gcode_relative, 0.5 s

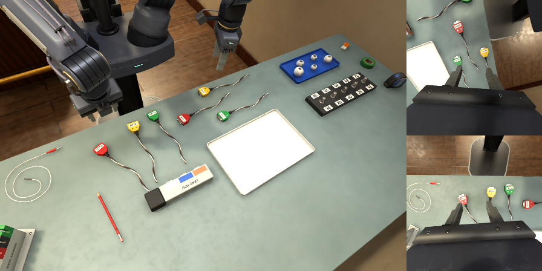R 451 -103 985, -31 -6 -95, -20 98 0, 56. L 396 289 1014, -4 -11 -99, -96 27 0, 56. Camera 944 -49 1543, -47 27 -84, 41 91 6

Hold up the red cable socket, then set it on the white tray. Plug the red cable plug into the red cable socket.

T1 G91 G1 X2.8 Y-32.3 Z-54.5 A-2.6 B10.7 C6.8 S55.6
T2 G91 G1 X19.4 Y-73.8 Z-56.6 A-15.3 B3.5 C11.4 S56.3
